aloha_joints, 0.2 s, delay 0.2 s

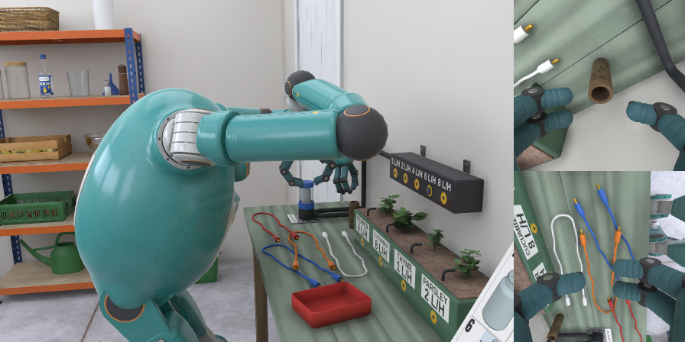R joints 99 58 -49 138 -78 101 108, 320 -105 226, 7 5 -100, -99 9 -7, 24, tips 0 -21 129, 12 20 131, -12 20 131. L joints 77 68 -50 107 -99 84 108, 522 223 116, 16 -12 -98, 59 81 -1, 47, tips 0 33 130, 12 -31 130, -12 -32 130. Torso joints 424. Base. Camera 86 -1211 497, 10 97 -20, 99 -11 -3
[1.345, 1.194, -0.864, 1.863, -1.731, 1.468, 1.878, 0.38, 0.000, 0.033, 0.130, 0.012, -0.031, 0.130, -0.012, -0.032, 0.130, 1.733, 1.012, -0.858, 2.415, -1.363, 1.761, 1.892, 0.19, 0.000, -0.021, 0.129, 0.012, 0.020, 0.131, -0.012, 0.020, 0.131, 0.424, 0.000, 0.000, 0.000]

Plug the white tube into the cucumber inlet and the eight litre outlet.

[1.374, 1.212, -0.842, 1.874, -1.693, 1.506, 1.882, 0.38, 0.000, 0.033, 0.130, 0.012, -0.031, 0.130, -0.012, -0.032, 0.130, 1.733, 1.012, -0.858, 2.415, -1.363, 1.761, 1.892, 0.19, 0.000, -0.022, 0.129, 0.012, 0.020, 0.131, -0.012, 0.020, 0.131, 0.424, 0.000, 0.000, 0.000]
